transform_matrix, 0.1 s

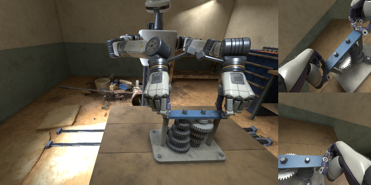R 801 -90 154, 13 28 -95, 91 -42 0, 4, tips 17 33 106, 18 60 109, 7 44 68, -9 40 61, -21 40 55. L 802 90 155, 0 0 -100, -96 28 0, 4, tips 19 -33 106, 18 -60 108, 6 -44 69, -10 -41 61, -21 -40 55. Base. Camera 1124 -206 386, -90 6 -43, 6 100 3
right matrix: 0.400 0.908 0.127 0.801 0.865 -0.420 0.277 -0.090 0.304 0.000 -0.953 0.154; gripper: 0.004; thumb: 0.017 0.033 0.106; index: 0.018 0.060 0.109; middle: 0.007 0.044 0.068; ring: -0.009 0.040 0.061; little: -0.021 0.040 0.055
left matrix: -0.285 -0.959 0.001 0.802 -0.959 0.285 -0.001 0.090 0.000 -0.002 -1.000 0.155; gripper: 0.004; thumb: 0.019 -0.033 0.106; index: 0.018 -0.060 0.108; middle: 0.006 -0.044 0.069; ring: -0.010 -0.041 0.061; little: -0.021 -0.040 0.055
base: 0.000 0.000 0.000

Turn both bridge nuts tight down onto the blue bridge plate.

right matrix: 0.609 0.761 0.222 0.802 0.715 -0.649 0.262 -0.090 0.343 -0.001 -0.939 0.153; gripper: 0.000; thumb: 0.021 0.054 0.093; index: 0.023 0.038 0.093; middle: 0.007 0.044 0.066; ring: -0.009 0.040 0.058; little: -0.021 0.040 0.053
left matrix: -0.492 -0.867 0.074 0.804 -0.859 0.497 0.120 0.090 -0.141 -0.005 -0.990 0.155; gripper: 0.000; thumb: 0.020 -0.053 0.094; index: 0.023 -0.038 0.093; middle: 0.006 -0.044 0.067; ring: -0.010 -0.041 0.059; little: -0.020 -0.040 0.054
